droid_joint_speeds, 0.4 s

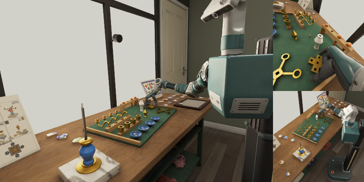R joints 6 62 21 61 93 -89 -47, 414 -558 31, -13 33 -94, 94 35 -1, 58, tips 15 -3 124, 15 96 125, 6 43 74, -10 40 66, -21 39 60. Torso joints 636. Base. Camera 306 639 399, 18 -97 -19, -98 -18 -4

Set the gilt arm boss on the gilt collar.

[0.00, 0.00, 0.00, 0.00, 0.00, 0.00, 0.00, 0.71, 0.003, 0.052, -0.001, 0.003, -0.053, -0.001, 0.000, 0.000, -0.005, 0.000, 0.000, -0.005, -0.001, 0.000, -0.005, 0.000, 0.000, 0.000, 0.000]
